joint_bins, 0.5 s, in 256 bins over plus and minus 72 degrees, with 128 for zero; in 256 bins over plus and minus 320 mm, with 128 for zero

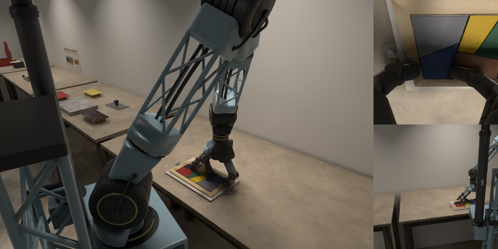R joints 27 30 57 136 -44 34 -37, 465 177 19, -1 4 -100, -21 98 4, 48, tips 0 -37 158, 30 123 158, 0 35 160, -30 124 158. Torso joints 443. Base. Camera -39 -551 641, 42 82 -40, 88 -47 -3

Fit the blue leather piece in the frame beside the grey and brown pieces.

133 123 133 130 131 126 129 81 128 128 128 128 128 128 128 128 128 128 128 128 128 128 128 128
